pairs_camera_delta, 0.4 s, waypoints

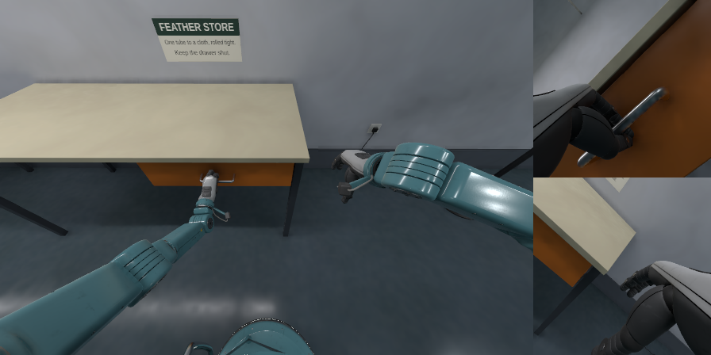R 200 10 479, 0 55 84, 0 -84 55, 89, tips 15 -5 124, 21 99 126, 4 98 126. L -218 -3 778, -1 -37 93, 0 93 37, 0, tips 12 -41 123, 19 -47 122, 4 -48 120. Base. Head 0 49. Camera 1270, 0 -66 -75

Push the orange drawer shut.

R: position x=+0 y=+0 z=+1 rotation rx=-0.1 ry=+0.0 rz=+0.0 thumb thumb_x=+0 thumb_y=+1 thumb_z=+0 index index_x=+0 index_y=-1 index_z=+0 middle middle_x=+0 middle_y=+0 middle_z=+0 | L: position x=+0 y=+0 z=+1 rotation rx=-0.3 ry=+0.0 rz=+0.1 thumb thumb_x=+7 thumb_y=-28 thumb_z=-13 index index_x=+1 index_y=+11 index_z=-6 middle middle_x=+1 middle_y=+1 middle_z=+0 | base forward=+1 left=+0 turn_left=+0.0
